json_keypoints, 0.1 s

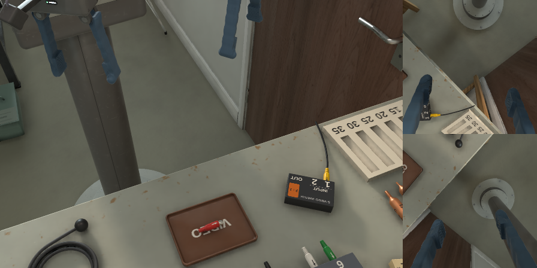R 387 -72 245, 0 5 -100, -68 -74 -4, 87. L 399 241 224, -1 1 -100, -57 82 1, 124. Camera 967 -157 666, -60 32 -73, 48 88 -1
{"right": {"points": [386.8, -78.3, 365.3, 422.8, -33.1, 247.4, 350.6, -111.8, 243.6]}, "left": {"points": [400.6, 240.0, 344.1, 358.1, 300.0, 225.0, 439.7, 181.4, 223.2]}}

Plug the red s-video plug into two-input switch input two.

{"right": {"points": [418.7, -69.7, 347.1, 466.6, -46.6, 228.7, 372.0, -75.3, 226.2]}, "left": {"points": [442.2, 236.9, 329.1, 386.5, 285.3, 210.2, 495.2, 190.9, 208.0]}}
